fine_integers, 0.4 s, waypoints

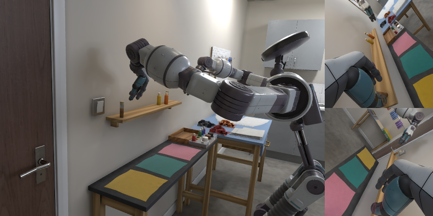R 661 -109 1226, 37 2 -93, -3 100 1, 39, tips 21 29 153, 30 87 154, 6 88 154. L 706 518 1256, 36 6 -93, -17 99 0, 38, tips 21 -28 154, 30 -87 155, 6 -87 155. Base. Camera 51 1520 1437, 44 -88 -19, -89 -46 6
66114,-10902,122604,-359,27635,247,3877,2149,2851,15322,3037,8738,15444,552,8797,15446,70563,51797,125609,-2295,27573,436,3838,2104,-2815,15359,2988,-8672,15499,567,-8713,15463,0,0,0

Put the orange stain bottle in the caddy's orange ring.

70540,-6385,124604,-2740,27497,558,3915,2169,2898,15320,3035,8718,15439,557,8800,15445,70626,51874,125571,-2294,27574,424,3830,2120,-2734,15356,2986,-8694,15499,570,-8609,15459,-9,-19,1
